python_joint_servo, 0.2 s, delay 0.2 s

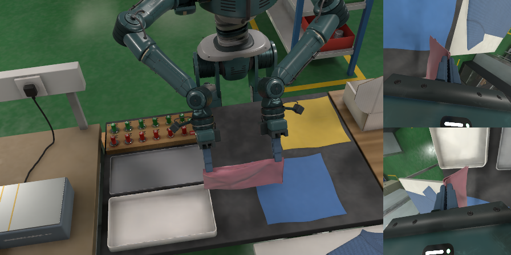R joints 97 37 -121 84 -114 44 -26, 635 -232 177, 56 -1 -83, -83 1 -56, 3. L joints 94 -2 -121 61 -107 52 -13, 639 -24 178, 56 -1 -83, 83 -2 56, 3. Torso joints 499. Base. Camera 1356 -321 1097, -70 5 -72, 15 99 -7
right.servo_j([1.697, 0.648, -2.112, 1.465, -1.998, 0.764, -0.451])
right.gripper.move(0.003)
left.servo_j([1.647, -0.036, -2.107, 1.072, -1.869, 0.903, -0.229])
left.gripper.move(0.003)
torso.move(0.499)
base.move(0.000, 0.000, 0.000)

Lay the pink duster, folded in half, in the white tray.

right.servo_j([1.697, 0.653, -2.112, 1.469, -2.004, 0.759, -0.447])
right.gripper.move(0.000)
left.servo_j([1.647, -0.039, -2.107, 1.070, -1.870, 0.904, -0.229])
left.gripper.move(0.000)
base.move(0.008, -0.041, -0.003)
